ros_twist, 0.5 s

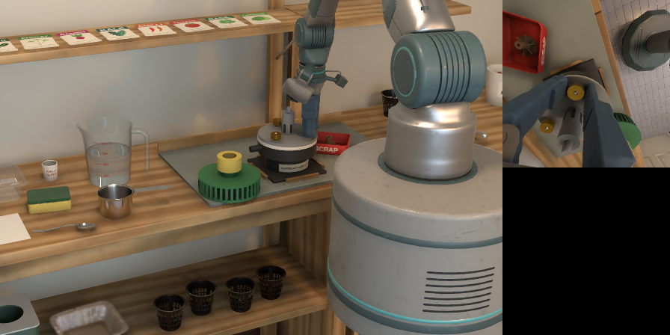R 617 81 115, 1 0 -100, -93 36 0, 33. Base. Camera -1252 515 867, 90 -14 -41, -15 -99 2

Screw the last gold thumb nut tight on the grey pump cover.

twist: {linear: {x: 0.006, y: -0.015, z: -0.001}, angular: {x: -0.01, y: 0.01, z: 1.09}}
gripper: {position: 0.015}
cmd_vel: {linear: {x: 0.000, y: 0.000}, angular: {z: 0.000}}
